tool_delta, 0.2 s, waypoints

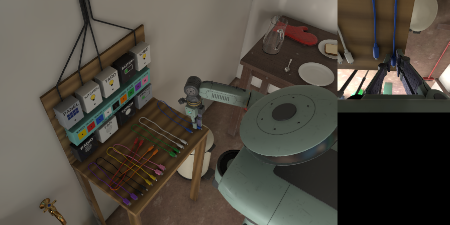R 132 1228 959, 12 99 -8, 56 0 83, 11. Base. Camera 1250, 0 77 64, 100 0 0

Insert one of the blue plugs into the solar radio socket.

R497505480500500500489 B500500500
